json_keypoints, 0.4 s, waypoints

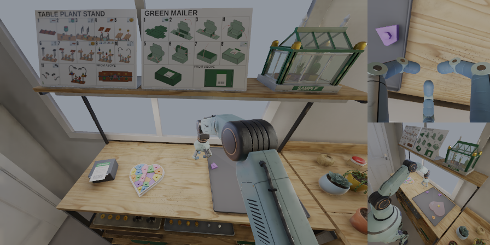R 590 139 72, 0 0 -100, 25 97 0, 32, tips 0 -24 133, 21 12 133, -21 12 133. Base. Camera 57 215 722, 81 5 -58, 6 -100 0
{"arm": {"points": [590.0, 139.0, 192.1, 583.6, 113.9, 72.1, 596.5, 164.4, 72.2], "thumb": [0.0, -24.2, 132.8], "index": [20.9, 11.9, 132.7], "middle": [-20.9, 11.7, 132.8]}, "base": [0.0, 0.0, 0.000]}

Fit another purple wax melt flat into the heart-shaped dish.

{"arm": {"points": [640.7, 16.1, 192.3, 620.0, -1.3, 72.5, 660.2, 31.2, 72.0], "thumb": [0.0, -24.1, 132.9], "index": [20.6, 11.6, 132.6], "middle": [-20.3, 11.7, 132.7]}, "base": [0.0, -0.1, 0.000]}
